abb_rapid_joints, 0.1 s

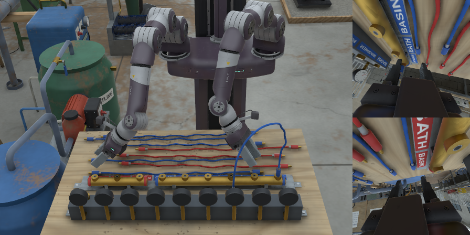R joints 12 56 23 69 -69 47 -46, 524 -441 66, 1 -70 -72, 100 0 1, 50. L joints -27 52 17 83 -63 45 -26, 526 109 70, 31 54 -78, -94 32 -15, 50. Torso joints 726. Base. Camera 1736 -17 1084, -82 -9 -57, -7 100 -5
T_ROB_R: MoveAbsJ [11.7,55.6,22.7,68.7,-68.7,46.9,-45.7], vmax, fine, tool0;
T_ROB_R: g_MoveTo 50.3;
T_ROB_L: MoveAbsJ [-26.9,52.2,17.5,82.9,-62.5,45.0,-26.1], vmax, fine, tool0;
T_ROB_L: g_MoveTo 50.3;
Set_torso [726.5];
Set_base [0.0,0.0,0.0];

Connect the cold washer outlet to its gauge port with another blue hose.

T_ROB_R: MoveAbsJ [11.9,56.0,22.8,68.4,-69.8,47.3,-45.5], vmax, fine, tool0;
T_ROB_L: MoveAbsJ [-27.1,52.5,17.4,82.8,-62.7,45.3,-26.4], vmax, fine, tool0;
Set_base [-0.2,-0.2,0.0];
